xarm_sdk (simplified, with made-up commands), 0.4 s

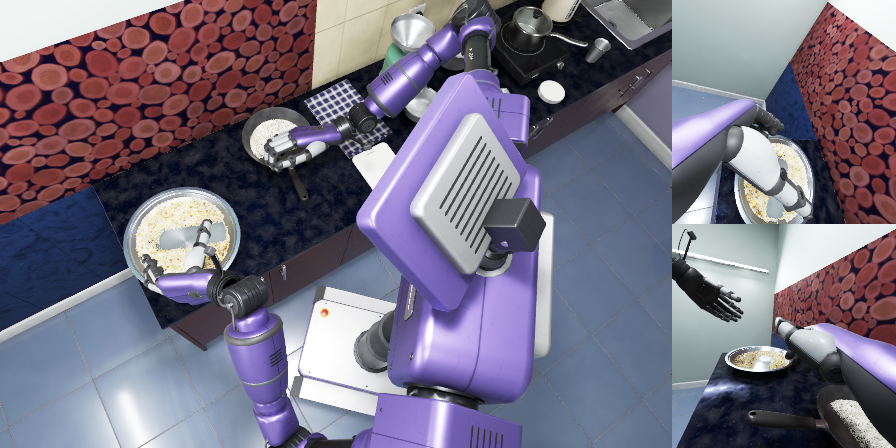R 527 -392 141, 27 66 -71, 88 13 46, 0, tips 113 167 139, 40 140 183, 9 148 195, -23 137 185, -55 121 159. L 753 -4 316, 47 -75 -46, -70 -64 33, 168, tips 26 19 216, 37 -182 218, 7 -183 219, -22 -184 213, -49 -181 180. Camera 319 353 1549, 1 -40 -92, -97 -22 9
right.set_servo_cartesian([527.0, -391.7, 140.9, 146.9, -32.7, 117.9])
right.set_gripper_position(0)
right.move_thumb(112.5, 167.3, 139.1)
right.move_index(40.2, 140.4, 183.5)
right.move_middle(8.6, 147.6, 194.7)
right.move_ring(-22.7, 136.8, 184.7)
right.move_little(-55.3, 120.5, 159.3)
left.set_servo_cartesian([753.2, -3.9, 316.0, 144.0, -55.7, -16.7])
left.set_gripper_position(850)
left.move_thumb(26.3, 18.6, 216.2)
left.move_index(36.9, -182.4, 218.3)
left.move_middle(7.0, -183.0, 219.2)
left.move_ring(-21.9, -184.0, 212.7)
left.move_little(-49.1, -180.8, 180.0)

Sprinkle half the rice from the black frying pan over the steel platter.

right.set_servo_cartesian([526.4, -383.9, 135.0, 145.3, -31.5, 120.3])
right.move_index(40.2, 141.1, 183.3)
right.move_little(-55.4, 120.4, 159.2)
left.set_servo_cartesian([752.8, -3.5, 315.8, 144.1, -55.7, -16.7])
left.move_thumb(26.2, 18.5, 216.2)
left.move_index(36.9, -182.3, 218.3)
